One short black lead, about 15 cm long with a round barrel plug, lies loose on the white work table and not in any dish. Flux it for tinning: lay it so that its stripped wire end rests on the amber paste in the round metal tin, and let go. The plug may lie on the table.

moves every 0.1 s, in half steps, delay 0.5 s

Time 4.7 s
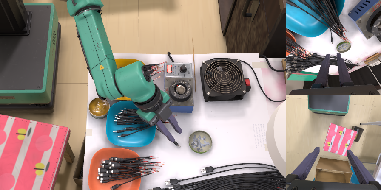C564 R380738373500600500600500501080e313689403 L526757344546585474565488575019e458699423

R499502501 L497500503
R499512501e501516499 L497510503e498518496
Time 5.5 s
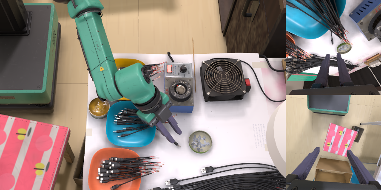C564 R381740373500600500600500501080e313693403 L526759344546585474565488575019e458702423

hold
hold
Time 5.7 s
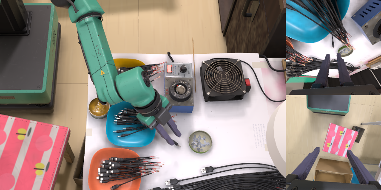C564 R381746373500600500600500501080e313697403 L526765344546585474565487575019e458706423

hold
L504508501499498501500
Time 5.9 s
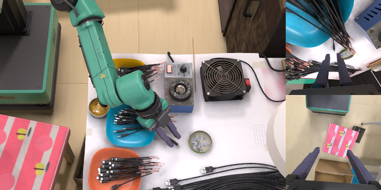C564 R381747373500600500600500501080e313698403 L526766344546585474565488575019e458708423

L510520501
R499500501 L513524501497500500500
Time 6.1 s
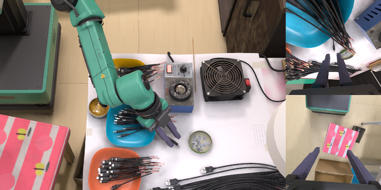C564 R381746373500600500600500501080e313698403 L526766344546585474565488575019e458708423

L510522501496500502500
L504520501499500501500e486518482
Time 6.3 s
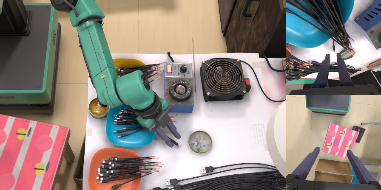C564 R381747373500600500600500501080e313698403 L526766344546585474565488575019e458708423

L499514501e482508478
L497504500e487502488
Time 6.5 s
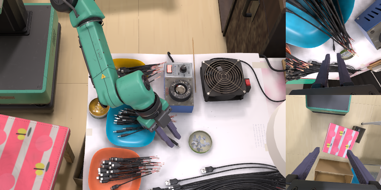C564 R381747373500600500600500501080e313698403 L527768344546585474565488575019e457710421

Le493502493
hold
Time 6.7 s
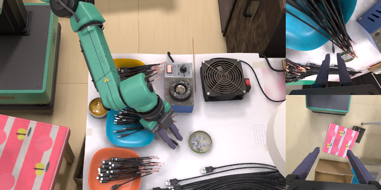C564 R381747373500600500600500501080e313698403 L528771344546585473565489575019e457712421

L499502501500500500496
hold
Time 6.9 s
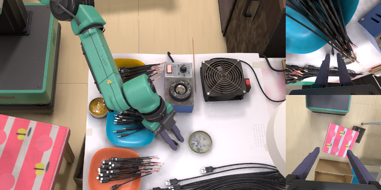C564 R381747373500600500600500501080e313698403 L529773344545585473565490576018e455713418

hold
L497502503500500500496
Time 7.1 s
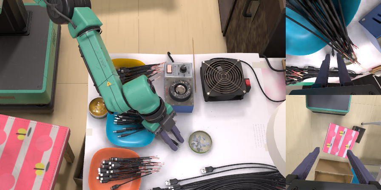C564 R380747373500600500600500502080e313698403 L529773344545585473565490576019e455713418

hold
L500502503500500500497
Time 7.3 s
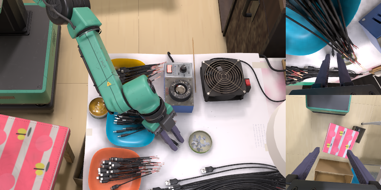C564 R380747373500600500600500501080e313698403 L529773344545585473565490576019e455713418

hold
L497502503
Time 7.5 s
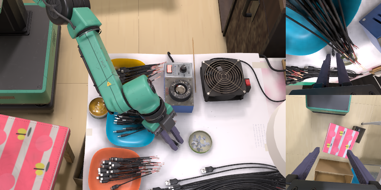C564 R380747373500600500600500501080e313698403 L529773344545585473565490575014e455713418

hold
hold
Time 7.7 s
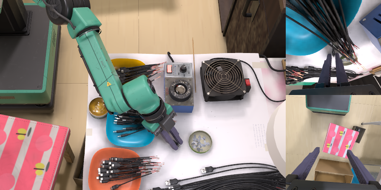C564 R380747373500600500600500501080e313698403 L529773344545585472565490575010e455712418

L503496497497500494500
L508488488492500490500
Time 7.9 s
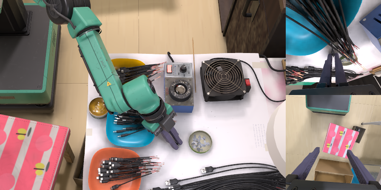C564 R380747373500600500600500501080e313698403 L529773344545585472565490575007e455713418

L513478477487500485500
L514468470482500481500
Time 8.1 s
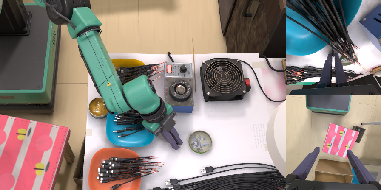C564 R381747373500600500600500501080e313698403 L529773344545585472565490575007e455712418

L515466463482502478500
L514464458481502477500e494506492
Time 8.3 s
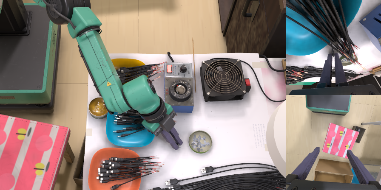C564 R381747373500600500600500501080e313698403 L529773343546584472565490575007e455712418

L505458464484502482500e499500499
L496448475488504489500e500488506
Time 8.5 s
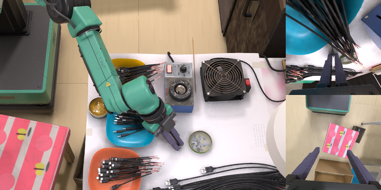C564 R381747373500600500600500501080e313698403 L530772341549581469564490576007e455711418

L485440489494506495500e502472513
L478440504501506501500
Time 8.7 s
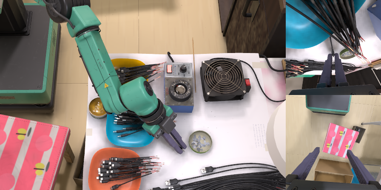C564 R381747373500600500600500501080e313698403 L533768336557573462564490576007e454710418

L471448511510508509500
L467460516515512513500
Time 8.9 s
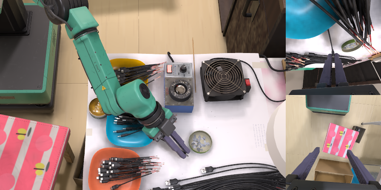C564 R381747373500600500600500501080e313698403 L534765333561568458564490577007e454710418

L471474514513510512500
L479482511508508510500
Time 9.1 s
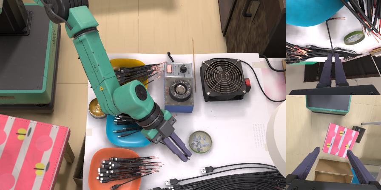C564 R381747373500600500600500501080e313698403 L533759330562564455565491576007e454707419

L488490508504504504500
L496494504501500501500
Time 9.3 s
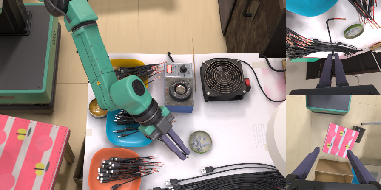C564 R381747373500600500600500501080e313698403 L529751331558568455567490573007e454703421

hold
hold
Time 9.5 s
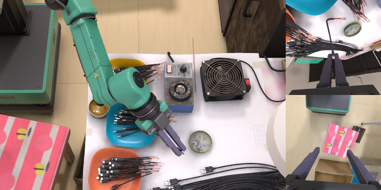C564 R381747373500600500600500501080e313698403 L527749332554572456570490570007e455702422

L482498505500504503500
L464500507502510507500
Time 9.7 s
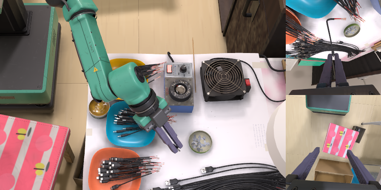C564 R381747373500600500600500501080e313698403 L525747333551574457572490568007e455701423

L447498511505518513500
L434500513505522518500
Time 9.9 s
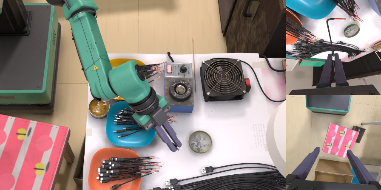C564 R381747373500600500600500501080e313698403 L525747333551575457572490568007e455702422

L420500513504526520500
L413502515505528521500
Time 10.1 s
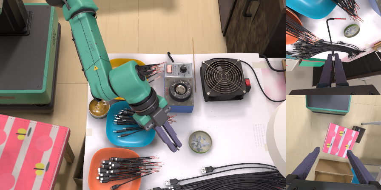C564 R381747373500600500600500501080e313698403 L525748333550575457573491568007e455701424

L412504517507528522500
L414508517508530521500
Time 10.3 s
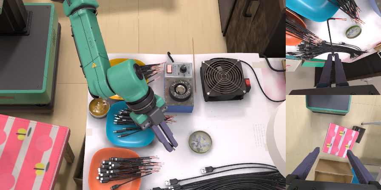C564 R381747373500600500600500501080e313698403 L520748334546577455576492564007e457698427

L416512518509530519500e509502514
L416514518509530519500e506504508
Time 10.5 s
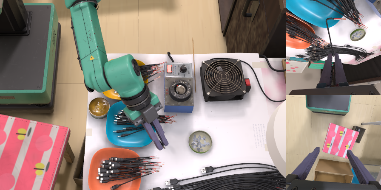C564 R381747373500600500600500501080e313698403 L510748335533581452584498555007e459697432

L416514518509530519500e506508503
L419518518511530521500
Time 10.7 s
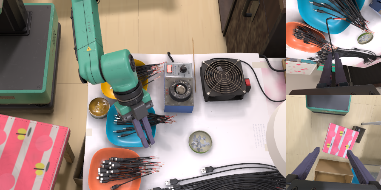C564 R381747373500600500600500501080e313698403 L503748337524584451588502548007e461696436

L427522517509530519500
L436530517509530519500
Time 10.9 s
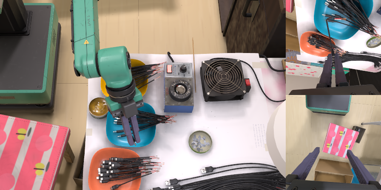C564 R381747373500600500600500501080e313698403 L492750339510587452593509536007e462696438

L454540515512524519500
L472548513515518516500
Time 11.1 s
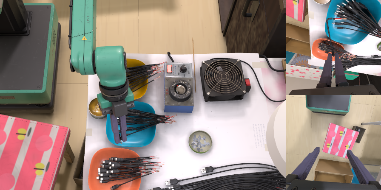C564 R381747373500600500600500501080e313698403 L485751340501589454595513528007e463697439

L486542509512512511500
L495528506507506507500
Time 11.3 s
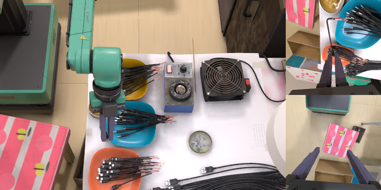C564 R381747373500600500600500501080e313698403 L476754342490590458597519517007e463699439

L499512504504504504500
hold
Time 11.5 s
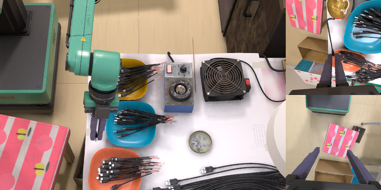C564 R381747373500600500600500501080e313698403 L469759344477591465596527507007e463701436

hold
hold
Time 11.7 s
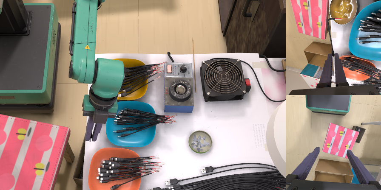C564 R381747373500600500600500501080e313698403 L468763344472591470595531504007e462703433

hold
hold
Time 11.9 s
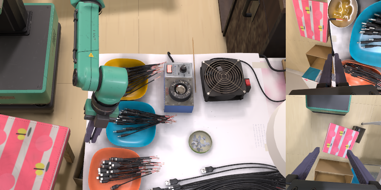C564 R381747373500600500600500501080e313698403 L467766345469591473594533503007e462704431

hold
hold
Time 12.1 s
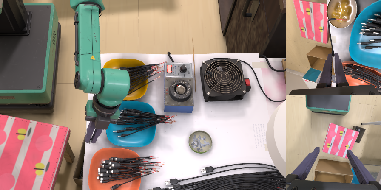C564 R381747373500600500600500501080e313698403 L468766345469591473594533502007e462704431

L499506501
L499514501499498501500
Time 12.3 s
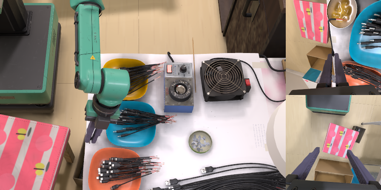C564 R381747373500600500600500501080e313698403 L468766345469591473594533502007e462704431

L499516501
L499516501499498501500
L499516501
